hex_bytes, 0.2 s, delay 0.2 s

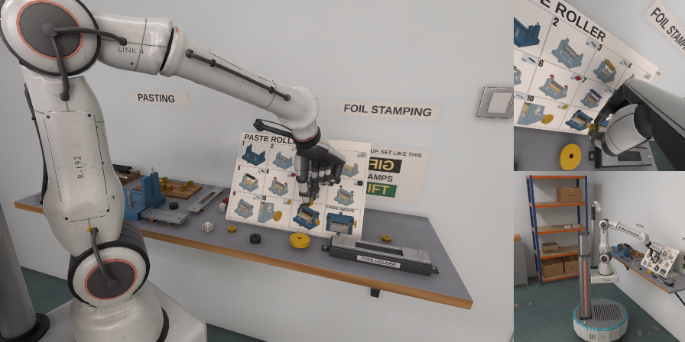R 156 317 710, 1 100 0, 64 -1 77, 3, tips 21 49 176, 22 84 178, 9 64 89, -14 60 80, -31 60 72. Base. Camera 452, 1 33 95, 100 -2 0

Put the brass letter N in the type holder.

5B58118A381A7FD6B6FFF800800800800800800800800800800800800800800800800800800
